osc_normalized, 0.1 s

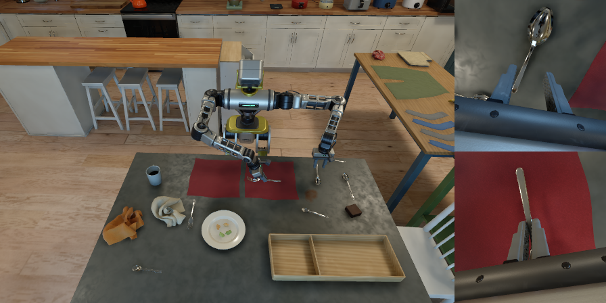R 420 111 52, -1 50 -87, 100 1 -1, 7. L 324 427 84, 0 0 -100, 1 -100 0, 40. Base. Camera 1450 -19 1210, -73 -6 -68, -7 100 -1

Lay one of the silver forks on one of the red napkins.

[0.016, 0.079, -0.040, 0.000, 0.000, 0.000, 0.92, 0.011, 0.030, -0.027, 0.000, 0.000, 0.000, 0.27, 0.000, 0.000, 0.000]
